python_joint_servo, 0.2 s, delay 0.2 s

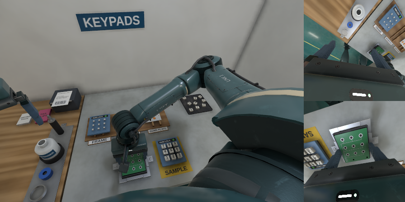R joints 77 44 -105 125 -113 77 -68, 324 -141 37, 1 0 -100, 44 90 0, 83. L joints 100 29 -85 97 -80 99 -111, 452 95 273, 0 0 -100, 0 -100 0, 110. Torso joints 387. Base. Head -39 42. Camera 95 -52 541, 58 -46 -67, -62 -78 0
right.servo_j([1.340, 0.760, -1.828, 2.184, -1.969, 1.338, -1.194])
right.gripper.move(0.083)
left.servo_j([1.741, 0.510, -1.477, 1.687, -1.400, 1.727, -1.943])
left.gripper.move(0.110)
torso.move(0.387)
base.move(0.000, 0.000, 0.000)
head.move(-0.674, 0.734)

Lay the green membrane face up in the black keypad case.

right.servo_j([1.335, 0.758, -1.833, 2.179, -1.976, 1.332, -1.203])
right.gripper.move(0.098)
